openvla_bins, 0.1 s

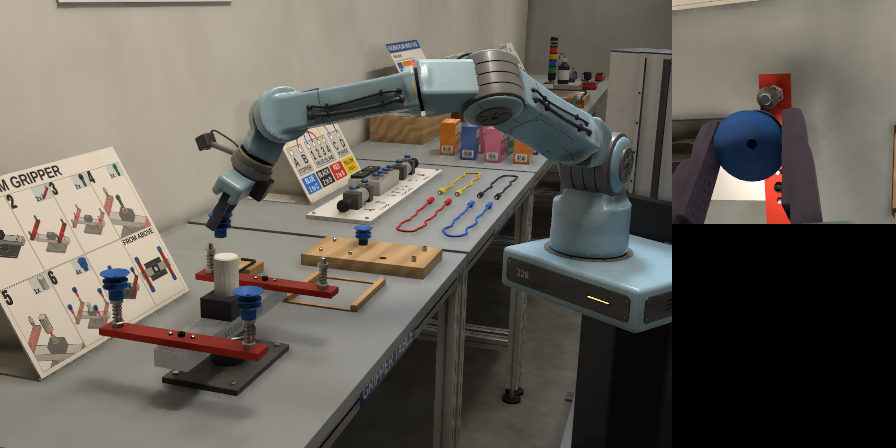R -184 -13 1434, -50 80 33, 23 -24 94, 37. Base. Camera 511, 1 -97 -25

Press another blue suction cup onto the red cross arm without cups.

124 129 130 129 128 128 0 128 128 128
